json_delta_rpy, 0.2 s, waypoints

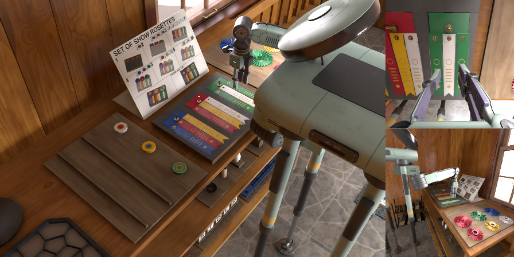R 513 -226 97, -4 0 -100, 0 -100 0, 38. Base. Camera -161 850 1132, 45 -52 -72, -76 -65 0

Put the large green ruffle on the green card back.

{"arm": {"position": {"x": 0.0, "y": -0.7, "z": -0.7}, "rotation": {"roll": 0.1, "pitch": 0.0, "yaw": 0.0}}, "base": {"forward": -1.1, "left": -15.2, "turn_left": 0.0}}
